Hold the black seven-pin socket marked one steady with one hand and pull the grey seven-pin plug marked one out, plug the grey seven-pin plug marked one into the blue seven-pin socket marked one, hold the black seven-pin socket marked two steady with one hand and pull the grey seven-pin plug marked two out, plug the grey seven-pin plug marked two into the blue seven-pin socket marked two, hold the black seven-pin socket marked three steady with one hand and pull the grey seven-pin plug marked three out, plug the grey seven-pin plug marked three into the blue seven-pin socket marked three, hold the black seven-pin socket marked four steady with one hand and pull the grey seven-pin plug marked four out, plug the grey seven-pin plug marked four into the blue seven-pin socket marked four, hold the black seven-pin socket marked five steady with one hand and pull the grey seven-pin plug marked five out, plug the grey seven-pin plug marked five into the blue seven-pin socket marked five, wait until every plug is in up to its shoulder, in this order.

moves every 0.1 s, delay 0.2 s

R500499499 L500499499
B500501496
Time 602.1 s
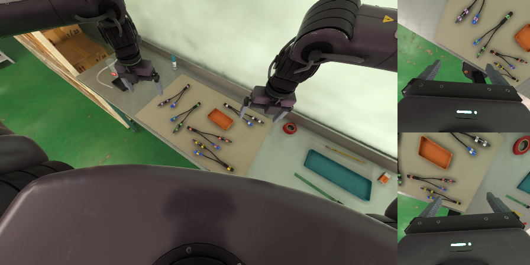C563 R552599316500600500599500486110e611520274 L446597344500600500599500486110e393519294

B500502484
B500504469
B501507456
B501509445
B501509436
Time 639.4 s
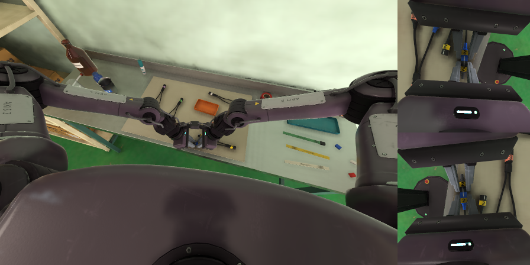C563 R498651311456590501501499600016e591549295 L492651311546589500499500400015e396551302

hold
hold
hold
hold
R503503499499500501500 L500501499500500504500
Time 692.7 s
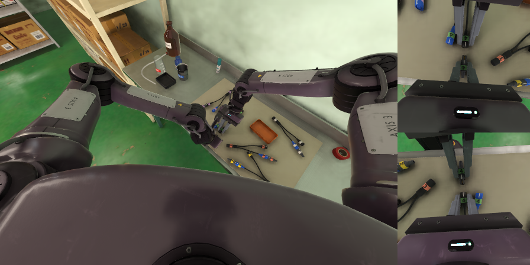C563 R527652330470589466426500567016e582544299 L518652320531589534574500433015e428561316

hold
hold
hold
hold
R500500499500500500516
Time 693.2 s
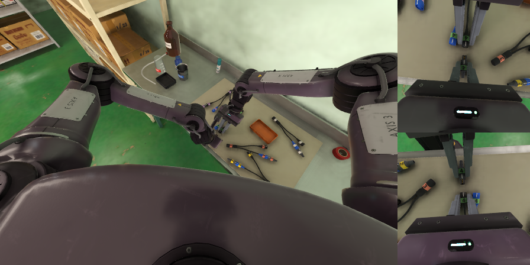C563 R527652330470589466426500567016e582544299 L518652320531589534574500433015e428561316

hold
hold
hold
hold
hold
hold
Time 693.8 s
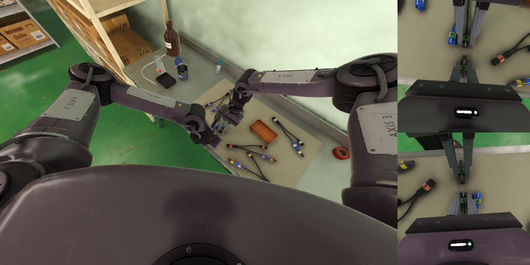C563 R527652330470589466426500567016e582544299 L518652320531589534574500433015e428561316

hold
R500497499 L500498499
R500490499 L500494499
R499484500500502500500 L498490501500501500500
R494482505500507500500 L492489508500507501500
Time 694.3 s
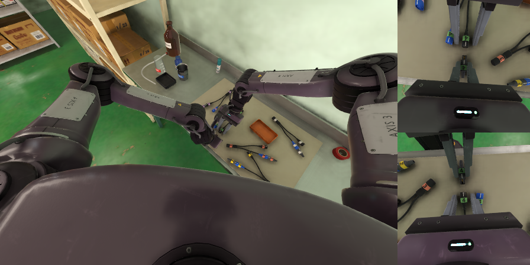C563 R527652330470589466426500567032e582544299 L518652320531589534574500433015e428561316

R490484509500513500500 L487490514500513500500
R488490512500516500500 L483493519500516500500e472482495
R487496511500516500500 L483497519500517500500
R490498509500513500500 L487499515500513500500
R494499506500509500500 L492499510501508499500
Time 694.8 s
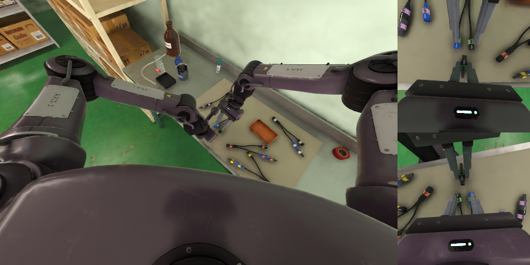C563 R524644334464589472438500579032e585542298 L513647326535589528562500422015e419555314

L496499504501504500500
hold
L500499499500500500500
R500499499
L501500499
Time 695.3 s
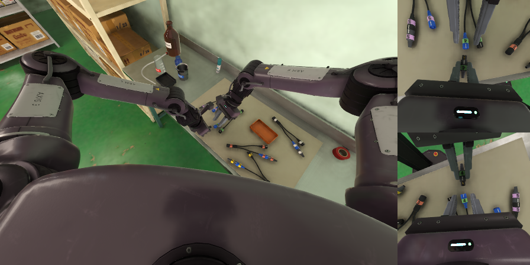C563 R521644337461589477450500587032e587545297 L509647330539589523550501413015e413552312

R500500500500498500500 L502501499500497500500
R501503500500494500500 L503501499500494500500
R501507501501490500500 L506503499500490500500
R501511501501489500500 L507505499500489500500
R501513500500493500500 L505506499500493501500
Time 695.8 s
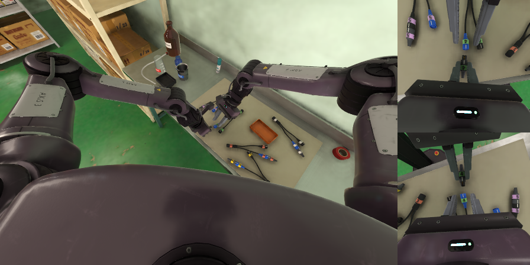C563 R521644338462589475446500584032e585545298 L510647331538589525554500416015e414553313

R500513499 L503505500
R500510499 L501504499500500500500
R501506498 L500503499
hold
R500500499 Le503498501
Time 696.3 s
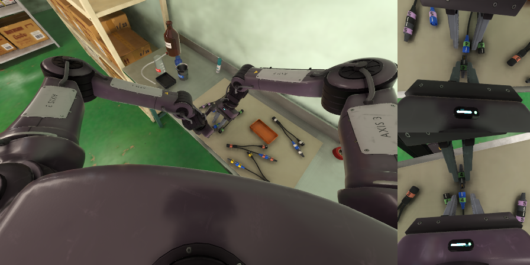C563 R521651338464589472437500578032e578548300 L512650331535589528562500422015e418556314

R500499499500500500468
hold
hold
hold
hold
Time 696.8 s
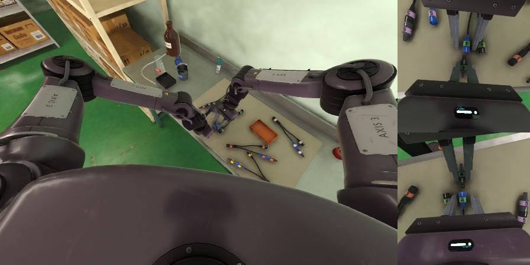C563 R521652338464589472437500578032e578548300 L512651331535589528562500422015e419556314

hold
hold
hold
hold
hold
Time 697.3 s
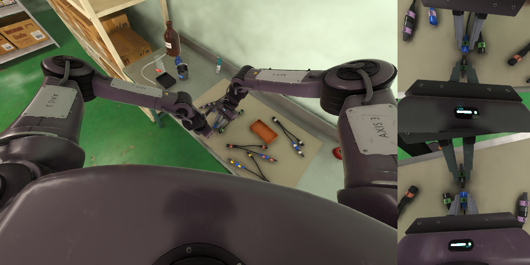C563 R521652338464589472437500578016e578548300 L512651331535589528562500422015e419556314

hold
L501499499
hold
hold
hold
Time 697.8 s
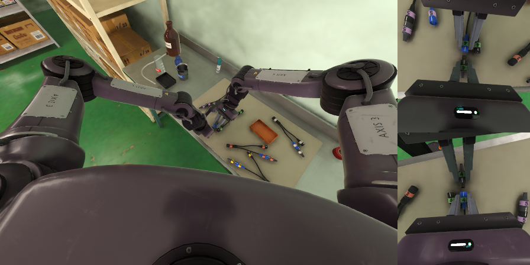C563 R521652338464589472438500578016e578548300 L512651331535589528562500422015e419556314

hold
R500498499 L501500500
R500497499501500500500 L503500501500500499500
R500496499 L504500502
L503500502
L503500503
L504499503
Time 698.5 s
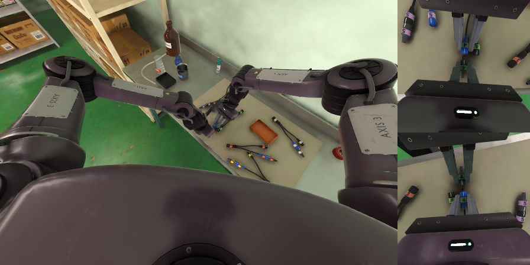C563 R521651338464589472438499578016e579547300 L513651332536589528562500422015e420556314

L505499503
hold
R499499498500500500500
hold
hold
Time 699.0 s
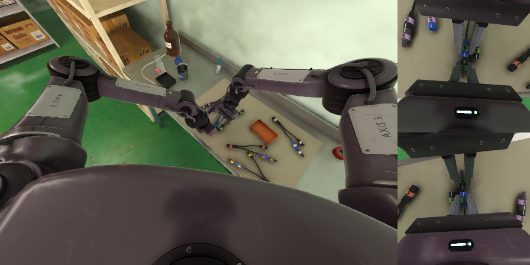C563 R521651338465589473438499578016e579547300 L515651333536589528562500422015e421557315

R496499496 L504499502
R494499494 L507499504
R492499492 L509499506
R489498491 L510498507
R487498489 L510498508
R485497488 L511497509
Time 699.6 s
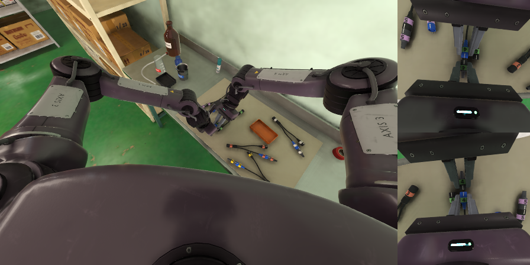C563 R522651338467591474438500579016e579547300 L516651334535590527562500422015e423557315

R486498489 L511497508502499497500
L509497507
R491499492 L505497504
R494498495 L502496501
R498499497 L499497499e496498499
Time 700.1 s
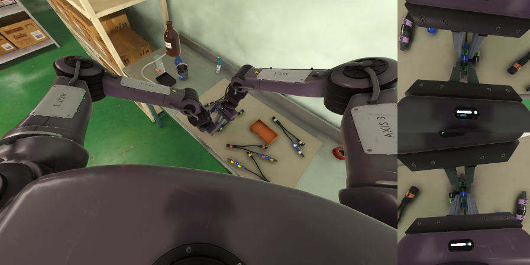C563 R521651338468591475439500579016e580547300 L516652334534590526562500421015e424557315

R500500499 L497498497
hold
R502501500 L498499497
hold
hold
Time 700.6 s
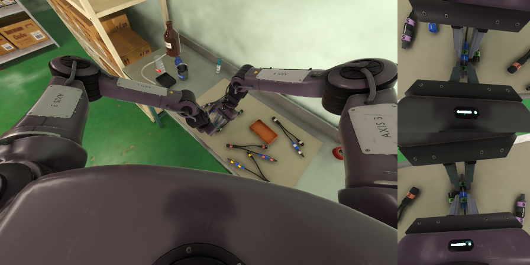C563 R520651338465589472437499578016e579547300 L516651334536589528563499422015e422557315

R503502500499501501500 L501501499498500503500
R503504500498501501516 L502503500497500506517
R502503500498501501500 L502502500498500504500
R500500499 L500500499
L500499499500500500500
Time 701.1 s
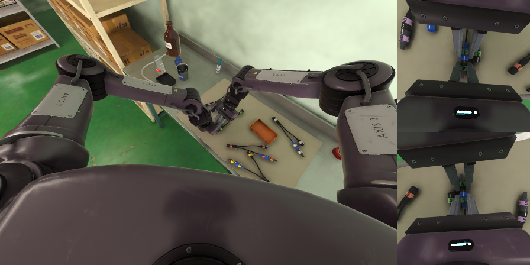C563 R521652338463588470438500578016e578549300 L516652334531591526563500422015e425557316

R499499498
L500499499
R500498499 L500498499
R500493499 L500493499
R499486499 L499486500
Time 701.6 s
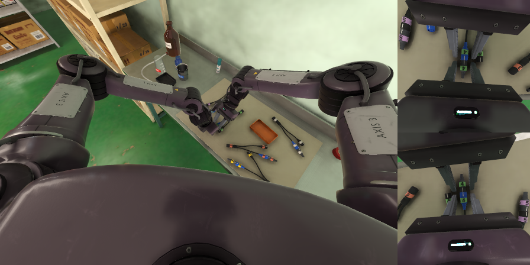C563 R521652338463588470438501579032e578549300 L516652334531592525563500422032e426556316

R497478503501502500500 L495478503501502499500
R494474508501505499500e499486501 L490474508501505499500
R489483514501508499500e492493503 L484482515501509498500
R485494519501510499500 L480493519502511497500
R488499516500508499500 L482499516502509497500
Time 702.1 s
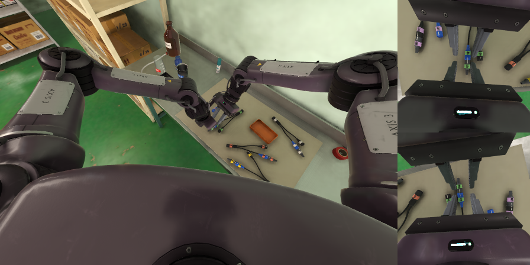C563 R519642341462589473443500582032e579544300 L513642337534591525558500419032e421552316

R493500509500505499500 L489500510501505498500
R497499503501503500500 L496499504500502499500
R500499500 L500499499500501500500
L501499498
hold
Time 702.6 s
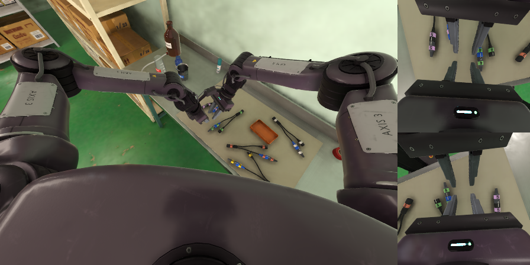C563 R514642347460589478452500588032e576545301 L507642343540589522548500412032e412550312

hold
B506502500
B516505499
B526508498
B533511497
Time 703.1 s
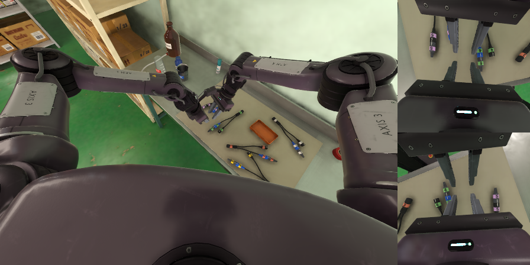C562 R514642348460589479452499588032e576545301 L507642344540589522548500412032e412550312

B537512497
B537511497
B532510498
B524508498
B514505499
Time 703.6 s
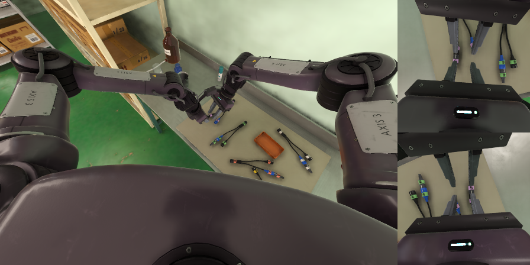C563 R515643347460589478452500588032e576545298 L507642343540589522548500412032e413550309

hold
hold
hold
hold
hold
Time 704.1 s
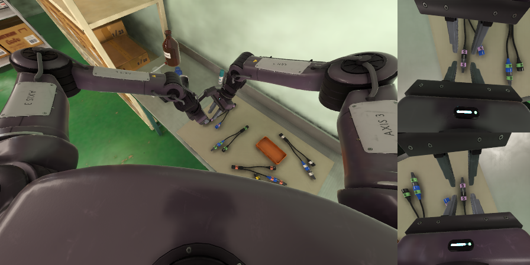C563 R514642347460589479452500588032e576545301 L507642343540589522548500412032e412550312

hold
hold
hold
hold
hold
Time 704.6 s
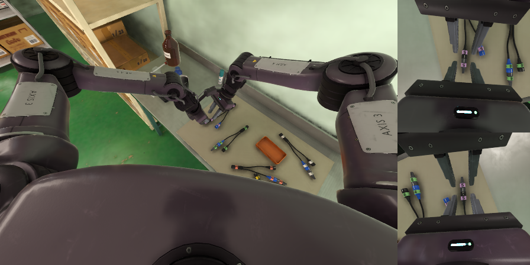C563 R514642347460589478452500588032e576545301 L507642343540589522548500412032e412550311

R499506498 L502507500
R498514496 L504514501
R498519496 L504518500
R499518497 L503518499
R500513498 L501514499
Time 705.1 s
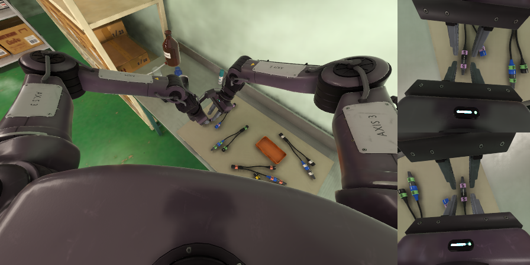C563 R514646347460589478452500588032e575547301 L508646344540589522548500412032e413552312

R500508498 L500508499
L500503499
R500501499
hold
R500499498500500500468 L500499499500500500468
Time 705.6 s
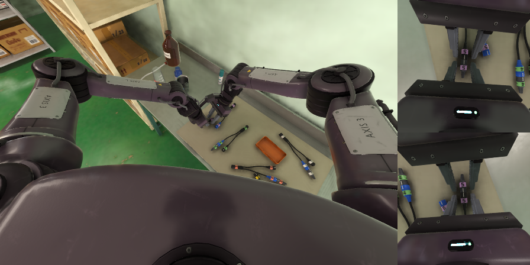C563 R514652347460589478452500588032e573551301 L508652344540589522548500412032e415556312

hold
hold
hold
hold
hold
hold
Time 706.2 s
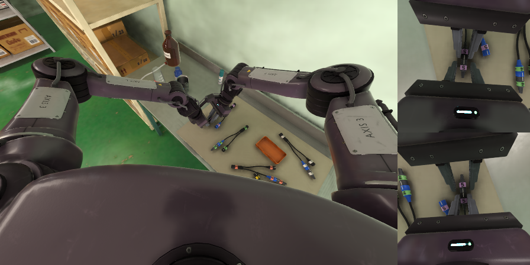C563 R513652347460589478452500588017e573551301 L508652344540589522548500412032e415556312

hold
hold
hold
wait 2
R502499499 L497500497
L494500496
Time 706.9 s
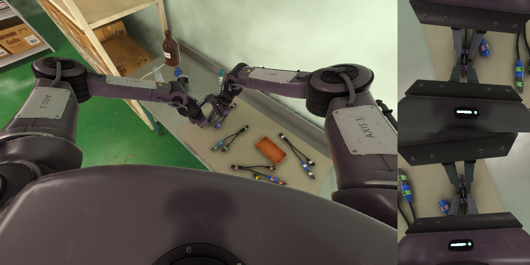C563 R513652347460589478452500588016e573551301 L508652344540589522548500412015e415556312

R504500500 L492500494
L490500494
R508500503 L489500494
L489501493
L489501493
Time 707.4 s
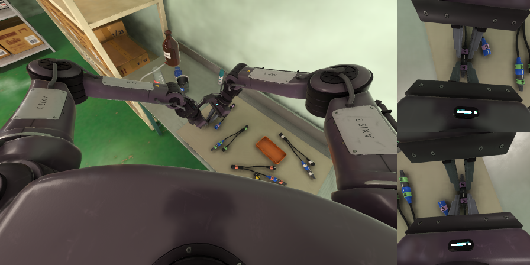C563 R512652346459588477451500587016e573552301 L507652343541588523548500413015e413556311

R512501504 L489501493
R513501505 L489501493
L491501494
L497499497e500496501
R501499499 L497499498
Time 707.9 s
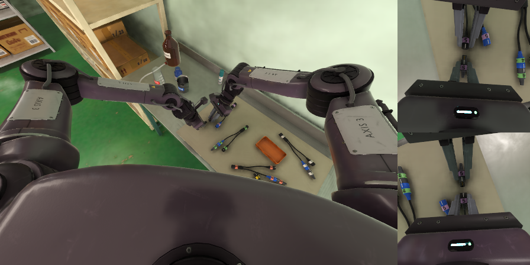C563 R515652348460589478452500588016e573551301 L503652341540589522548500412015e410556310

L498499498
R501499499 L499499498
hold
hold
L500500499
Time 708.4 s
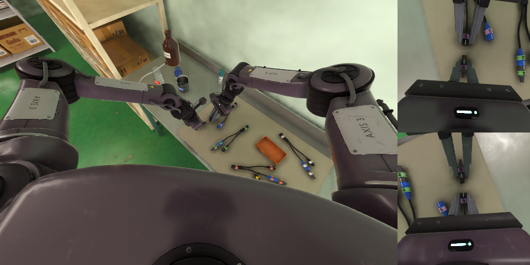C563 R515652348460589478452500588016e573551301 L502652340540589522548500412015e409554310

hold
hold
hold
R501500498500500500516
hold
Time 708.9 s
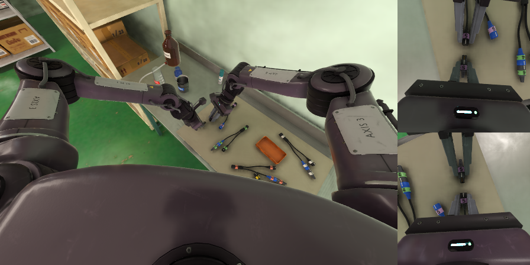C563 R515652348460589478452500588016e573551301 L502652340540589522548500412015e409554310

hold
hold
R500499499
R500494499 L500496499
R500487498 L500491499
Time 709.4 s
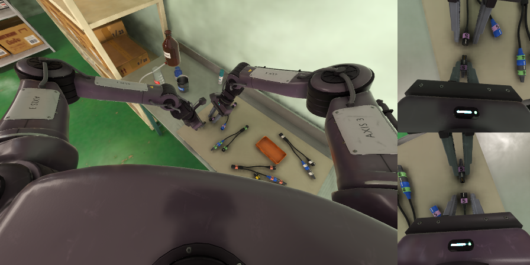C563 R515652348460589478452500588032e573551301 L502652340540589522548500412015e409554310

R505483495500496500500 L506488494501496500500
R511483489500490500500 L514489486500490500500
R515487485500486500500 L521492481500486500500
R516492483500483500500 L524496479500484500500
R517496483500483500500 L524498479501483500500e532508511
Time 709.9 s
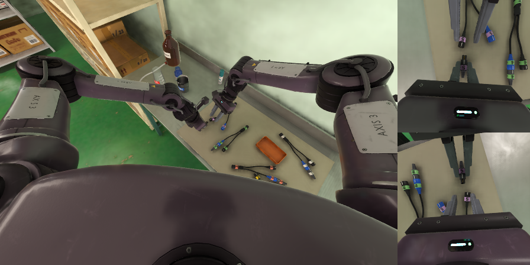C563 R518645345463589475443500582032e576546301 L506647337537589526557500418015e410554311

R516498483500483500500 L523499479501484500500
R514499485499485500500 L520499481500486500500
R509499489499489500500 L514500486500489500500
R505499494500494500500 L508499492500494500500
hold
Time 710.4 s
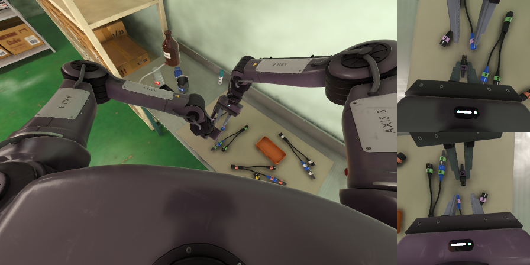C563 R526644337472589464421500562032e575540301 L518647326529589536578500438015e426560316

R500499498
hold
hold
hold
hold
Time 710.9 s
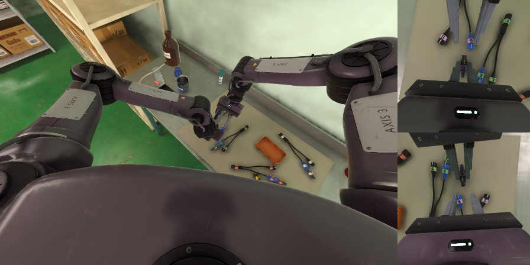C563 R527644336473589463419500559032e575539301 L519647325527589537580500440015e430561316

hold
hold
hold
R503500498500497500500 L503500499500499500500
R506502497500495500500e495504503 L507501499500498500500
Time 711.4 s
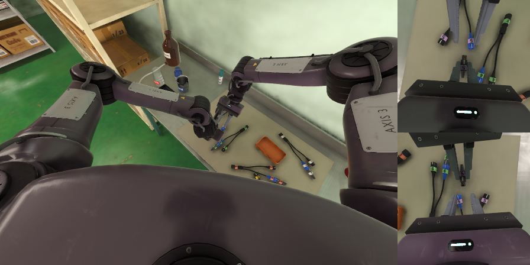C563 R527644336473589463419500559032e574539301 L519647325527589537580500440015e430561316

R509507496501493500500e495510501 L510503499500497501500
R510512495500491500500e491514504 L511505499500497501500
R506514496500494500500e491516503 L508506500
R502514497 L502506500
R500509499 L499503500
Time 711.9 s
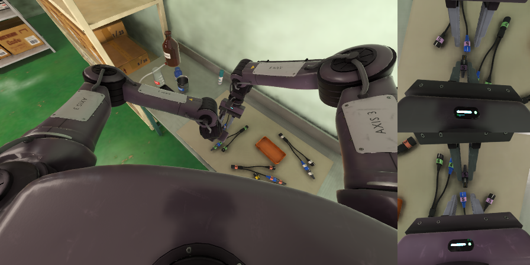C563 R531648335477589460413500549032e573542302 L523649325525589537583500444015e435563316

R499506498 L499502499
R500502499
hold
hold
R499500498500500500468
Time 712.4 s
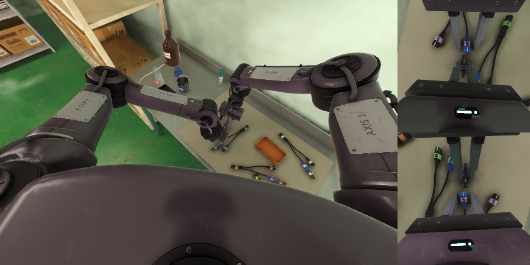C563 R531652335478589460413500549032e572546302 L524651326525589537583500444015e436564316

hold
hold
hold
R500499499
hold
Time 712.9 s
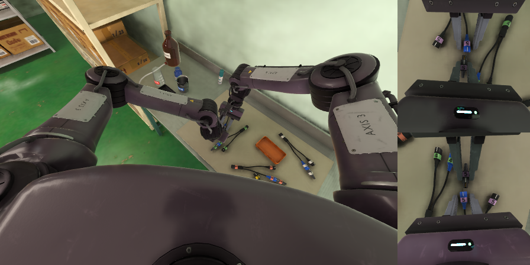C563 R531652335478589460413500549021e572547302 L524651326525589537583500444015e436564316

hold
hold
hold
hold
hold
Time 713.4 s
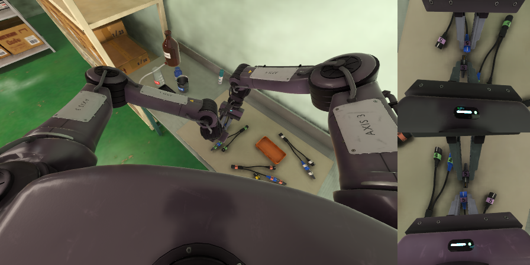C563 R531652335478589460413500549016e571547302 L524651326525589537583500444015e436564316

hold
R499498499500502500500 L501499500
R499498499501503499500 L501499501
R499498499501505499500 L502500501501500499500
R498497500501507500500 L502500502
